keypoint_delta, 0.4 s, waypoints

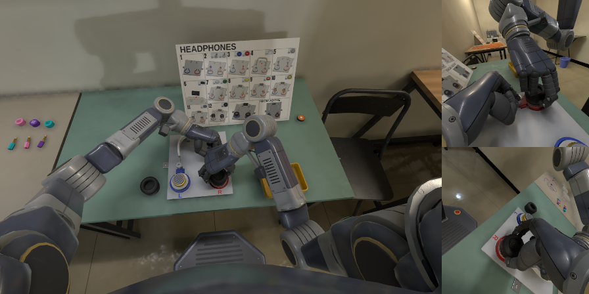R -7 610 245, 0 100 0, -96 0 -26, 53, tips 15 13 124, 24 81 125, 6 81 125, -10 40 66, -21 39 60. L -21 608 301, 29 78 -55, -95 28 -10, 0, tips 21 -44 80, 17 -48 125, 6 -43 74, -10 -41 66, -22 -39 59. Base. Head -5 60. Camera 1456, 0 87 50, 100 0 0

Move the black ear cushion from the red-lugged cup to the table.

R500497501484500496518499505t502534492i498481497m500482496r500500495l501501496 L501513497496503502497503502t500500500i497489502m500500500r500500500l500500500 B500500500 E500499
